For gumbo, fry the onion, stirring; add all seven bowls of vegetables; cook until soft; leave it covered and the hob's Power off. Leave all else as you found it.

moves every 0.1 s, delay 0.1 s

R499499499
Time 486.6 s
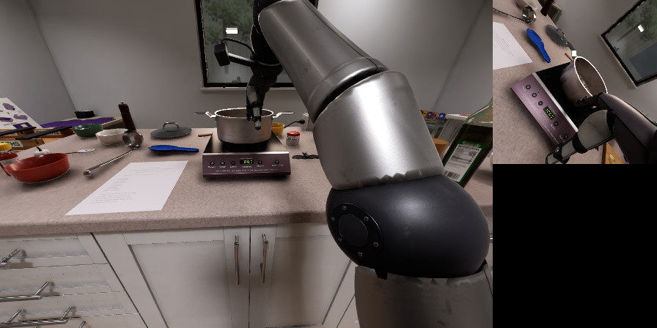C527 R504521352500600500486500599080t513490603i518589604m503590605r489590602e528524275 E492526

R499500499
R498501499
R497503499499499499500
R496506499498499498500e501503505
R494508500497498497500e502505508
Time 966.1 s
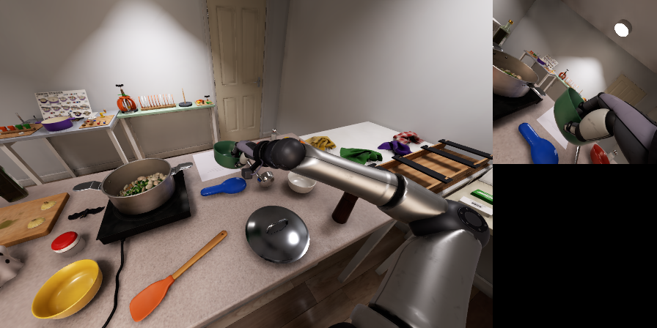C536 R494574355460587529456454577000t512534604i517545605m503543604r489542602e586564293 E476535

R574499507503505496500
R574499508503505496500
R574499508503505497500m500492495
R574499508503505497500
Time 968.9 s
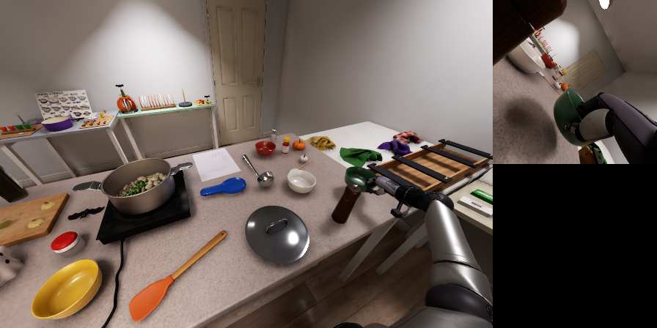C536 R624620373489585551470448580000t512535604i517545605m504543604r489542602e597599271 E476535

R499523500t500528485i499480489m500495497r501494497e498502503
R499514499t498510496i500493497m500498499r500498499e499501502
Rt500499500i500501500m500501500r500501500
Rt499498500i500502500m500502500r500502500
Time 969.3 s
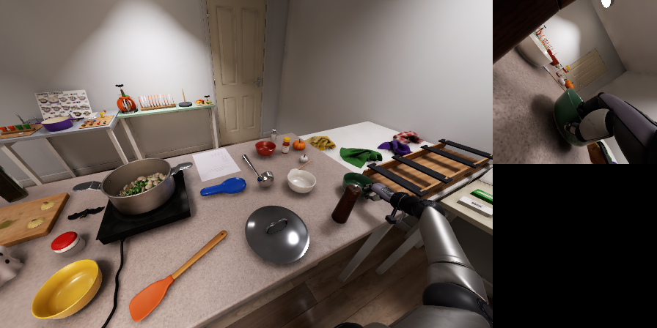C536 R624629374490586551470449580000t513534604i517546605m503543604r489542602e596600272 E476535

Rt499497500i500503500m500503500r500503500
Rt499497500i500504500m500504500r500504500
Rt499487500i500513500m500513501r500515500
Ri500511500r500513500
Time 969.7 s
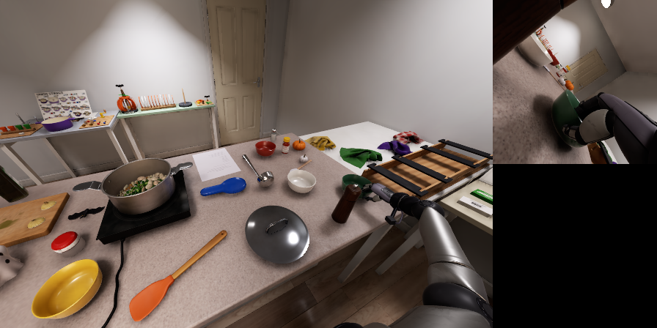C536 R624629374490585551470448580006t513530604i517550605m503547604r489546602e597599272 E476535

Rt500491500i500507500r500511500
Rm500504500
hold
hold
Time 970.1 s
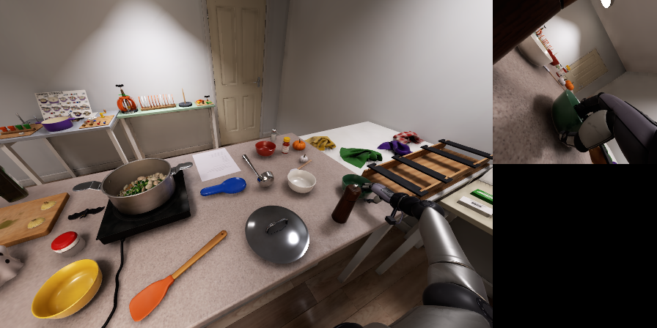C536 R624629374490585551470448580027t512519604i517559605m503558605r489559602e597600272 E476535

hold
hold
hold
hold
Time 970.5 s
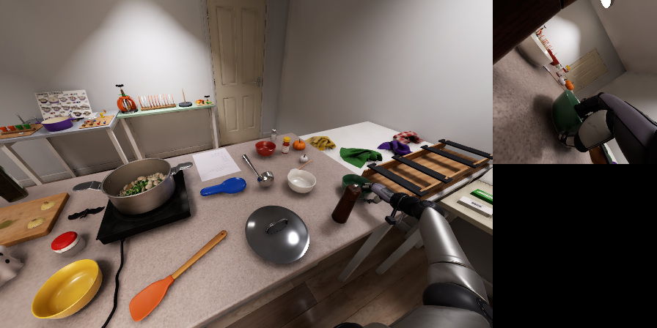C536 R624629374490585551470448580027t512519604i517559605m503559605r489560602e597600272 E476535

R498499500
hold
hold
R498499500
